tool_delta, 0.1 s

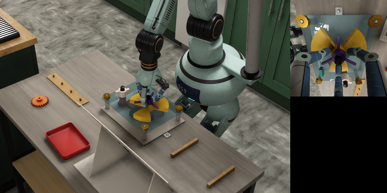R 31 1016 1254, 1 100 1, -98 1 -18, 47, tips 0 -32 146, 27 16 147, -27 16 147. Base. Camera 1115, 1 63 78, 100 -2 0

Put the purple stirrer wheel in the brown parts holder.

R500500500500500500493t500506500i495497500m505497500 B500500500
